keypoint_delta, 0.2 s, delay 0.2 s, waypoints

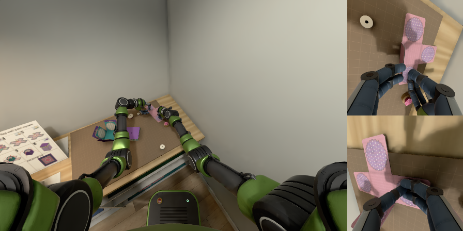R -116 784 614, -28 90 33, 58 44 -69, 0, tips 0 -5 145, 12 0 144, -12 1 144. L -208 712 613, 32 91 27, 69 -42 59, 7, tips 0 15 145, 12 -7 144, -12 -10 145. Base. Head 0 52. Camera 807, 0 78 62, 100 0 0

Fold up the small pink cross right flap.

R499511498503502498503501498t500511495i500496499m500497499 L542499531500500501492504495t500500500i500492503m500496501 B500500500
